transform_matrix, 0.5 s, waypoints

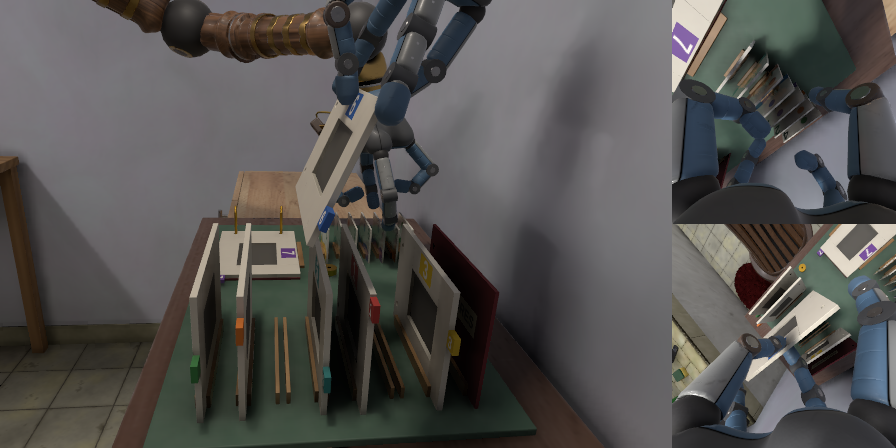R 695 -170 1180, -42 -1 -91, 91 0 -42, 0, tips 0 -9 178, 116 0 176, 0 10 178, -122 0 175. L 796 128 966, 19 0 -98, -1 100 0, 96, tips 0 60 179, 34 0 132, 0 -55 175, -34 0 132. Base. Camera 613 -627 1217, 13 93 -34, 99 -12 5
right matrix: -0.004 0.908 -0.418 0.695 1.000 0.002 -0.005 -0.170 -0.004 -0.418 -0.908 1.180; gripper: 0.000; thumb: 0.000 -0.009 0.178; index: 0.116 0.000 0.176; middle: 0.000 0.010 0.178; ring: -0.122 0.000 0.175
left matrix: -0.981 -0.006 0.192 0.796 -0.005 1.000 0.005 0.128 -0.192 0.004 -0.981 0.966; gripper: 0.096; thumb: 0.000 0.060 0.179; index: 0.034 0.000 0.132; middle: 0.000 -0.055 0.175; ring: -0.034 0.000 0.132
base: 0.000 0.000 0.000

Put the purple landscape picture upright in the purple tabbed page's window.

right matrix: -0.004 0.908 -0.419 0.695 1.000 0.002 -0.005 -0.170 -0.004 -0.419 -0.908 1.181; thumb: 0.000 0.011 0.164; index: 0.116 0.000 0.177; middle: 0.000 -0.019 0.156; ring: -0.129 0.000 0.170
left matrix: -0.981 -0.006 0.193 0.795 -0.005 1.000 0.005 0.128 -0.193 0.004 -0.981 0.944; gripper: 0.098; index: 0.034 0.000 0.133; middle: 0.000 -0.059 0.177
